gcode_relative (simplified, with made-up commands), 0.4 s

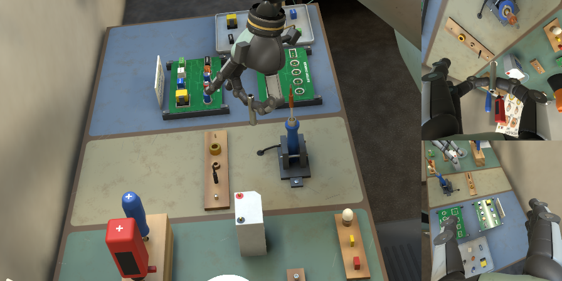R 476 -393 1140, 36 65 -67, 93 -33 17, 126, tips 0 -75 145, 23 74 147, 0 74 147, -23 74 147. L 416 14 1027, 26 17 -95, -58 82 -1, 7, tips 0 15 129, 23 -79 145, 0 -10 130, -23 -83 143. Camera 453 727 1692, 4 -70 -72, -99 8 -13

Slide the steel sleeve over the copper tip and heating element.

T1 G91 G1 X-0.3 Y0.1 Z0.0
T2 G91 G1 X-58.6 Y-24.5 Z46.6 A0.0 B0.0 C-2.7 S0.0
